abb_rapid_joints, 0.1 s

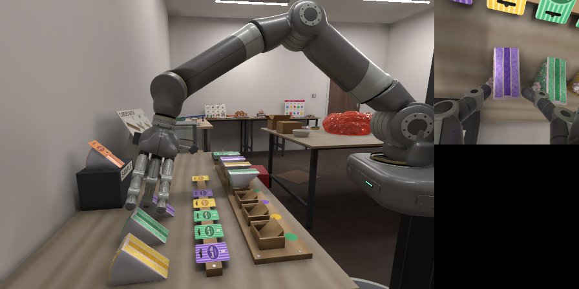R joints 2 41 23 83 -22 52 -108, 727 199 841, 19 20 -96, -42 90 10, 53, tips 0 -39 175, 30 124 157, 0 37 178, -30 125 157. Torso joints 619. Base. Camera 453 682 1071, 18 -96 -19, -98 -18 -1
MoveAbsJ [1.7,41.0,22.5,82.7,-22.4,52.2,-108.5], vmax, fine, tool0;
g_MoveTo 52.8;
Set_thumb [0.0,-39.4,175.5];
Set_index [30.3,124.4,157.1];
Set_middle [0.0,36.7,177.9];
Set_ring [-30.3,124.6,156.7];
Set_torso [619.1];
Set_base [0.0,0.0,0.0];

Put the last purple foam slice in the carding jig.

g_MoveTo 49.8;
Set_thumb [0.0,-39.8,175.5];
Set_index [30.3,125.0,156.4];
Set_middle [0.0,32.2,177.9];
Set_ring [-30.3,124.7,156.6];
